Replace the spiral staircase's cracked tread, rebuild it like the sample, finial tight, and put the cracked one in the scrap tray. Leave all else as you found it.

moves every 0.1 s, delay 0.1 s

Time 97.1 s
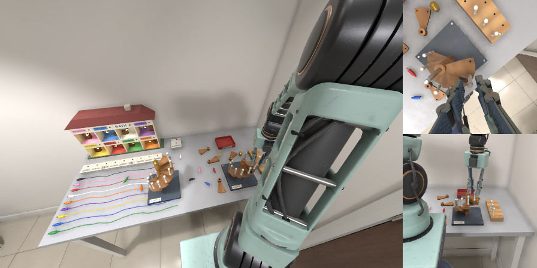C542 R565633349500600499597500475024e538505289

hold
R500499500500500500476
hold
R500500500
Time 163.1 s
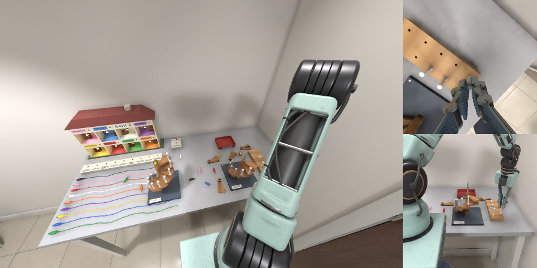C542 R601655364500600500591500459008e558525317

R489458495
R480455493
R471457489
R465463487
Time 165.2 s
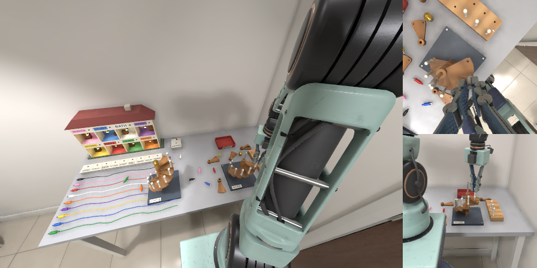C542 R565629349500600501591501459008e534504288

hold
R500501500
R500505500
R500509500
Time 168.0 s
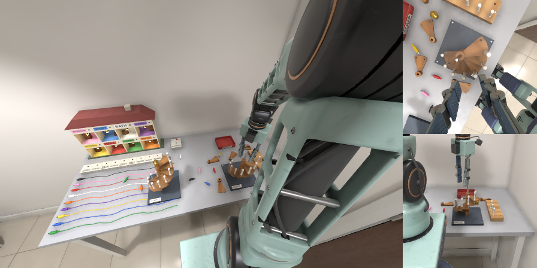C542 R547622350500600501578500437036e529502280

R467544501500513501500
R470546501501513501500
R473548500501514500500
R477549500500513500500
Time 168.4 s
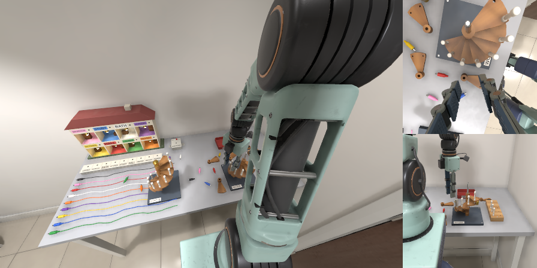C542 R532641350500600500564500423036e526505292

R482548500500512501500
R487545501501511501500
R493534500501509501500
R497523500500506500500
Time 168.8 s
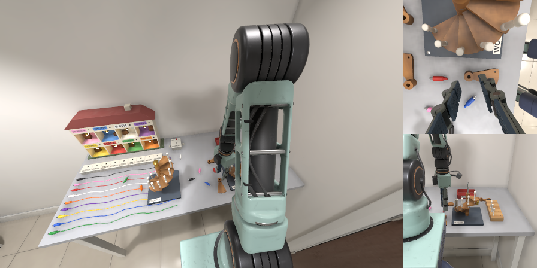C542 R524662350500600499548499412036e522514310

R500511500501503500500
hold
hold
hold
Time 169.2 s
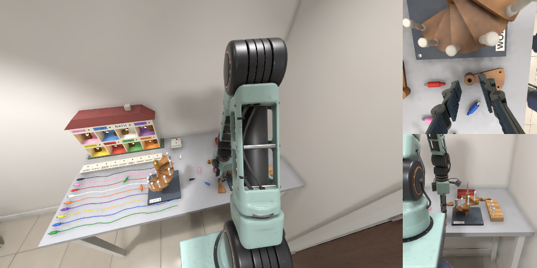C542 R523668349500600500543500410036e521517316

hold
hold
R501505501
R501510501
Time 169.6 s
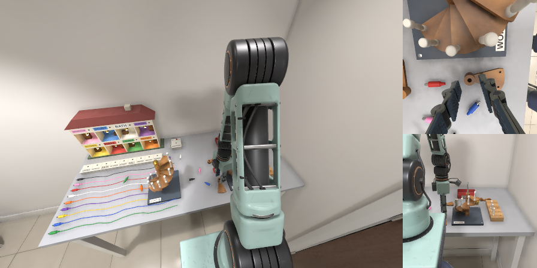C542 R523668350500600500543500410036e521517316

R501512501
R501510500
R500506500
hold
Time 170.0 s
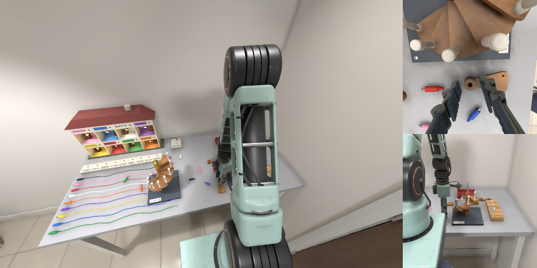C542 R524673350500600500543500410036e522520319

hold
R500500500499500500464
hold
R500500500500500500500
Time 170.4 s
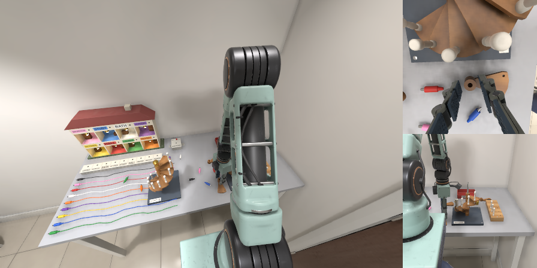C542 R524673350500600499543499410030e522521320

hold
hold
hold
hold
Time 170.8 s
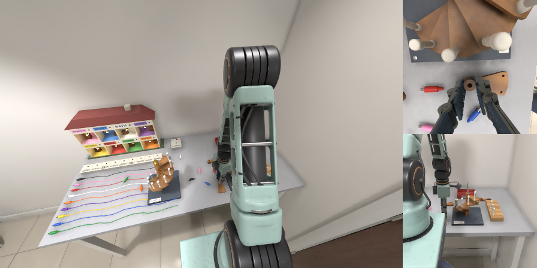C542 R524673350500600499543500410020e522520320

hold
R500491500500496500500
R501480500500491500500
R501472500500486500500e507483476
R501468501500483500500e509481473
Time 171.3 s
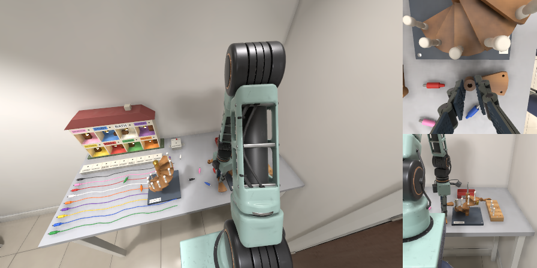C542 R524669350500600500549500413020e522518316

R502466501500482500500
R503465501499481500500
R504466501499482500500
R504467502500482500500
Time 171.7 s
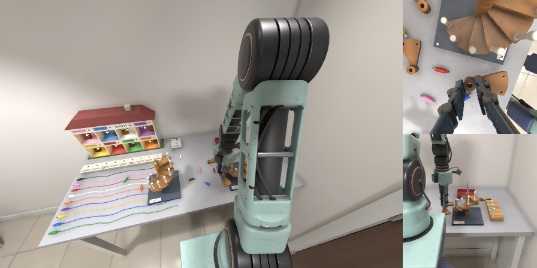C542 R525654350500600500570500429020e526510304

R505467502500482500500
R507466502500481500500
R509466503499481500500
R510467503499482500500
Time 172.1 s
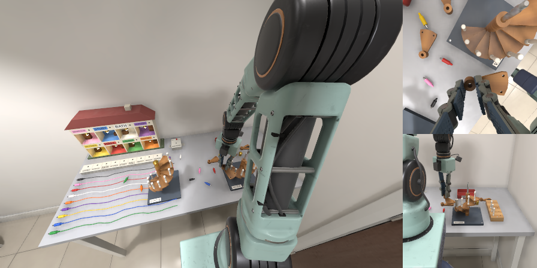C542 R527640351500600500587500451020e528505292

R511469504500482500500
R514470505500482500500
R518471506500482500500
R521474507499481500500
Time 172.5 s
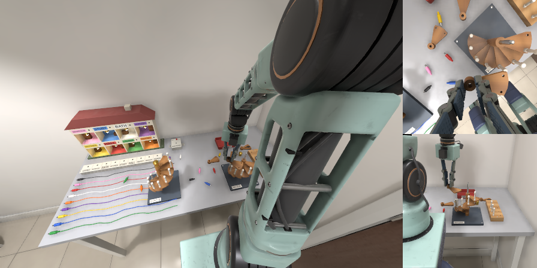C542 R532626353499600500597501477020e528502283

R524479509499481500500
R528485510500482500500
R531493510500482500500
R531499510500482499500
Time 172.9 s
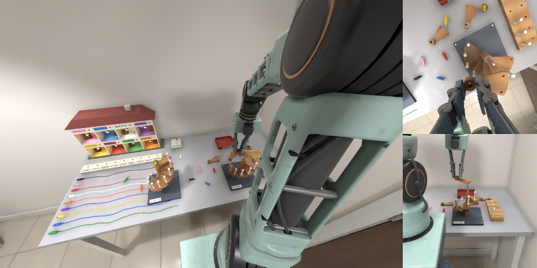C542 R542616357499600499600501505020e530502282

R525504509500485499500
R518507506501489500500
R510505503501494500500
hold
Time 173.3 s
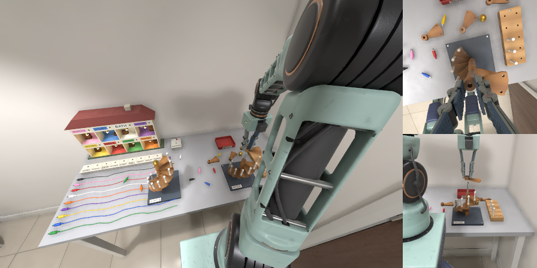C542 R553617360499600499596501527020e533504287

R500500500500500499500
hold
hold
R499504500
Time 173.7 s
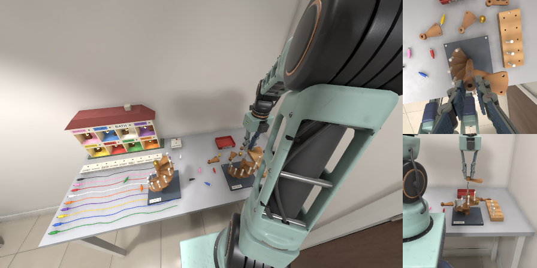C542 R554618361500600500596501529020e534504287

R499509500
R499510500500500499500
R500509500
R500505500
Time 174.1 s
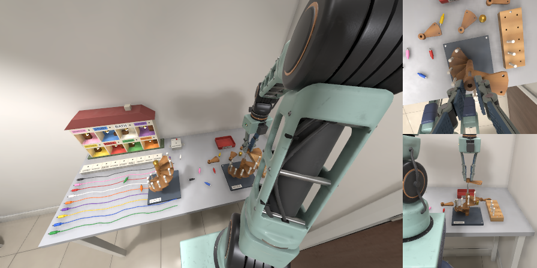C542 R554620361500600500596500529020e534504289

hold
hold
R500508500
R500518500
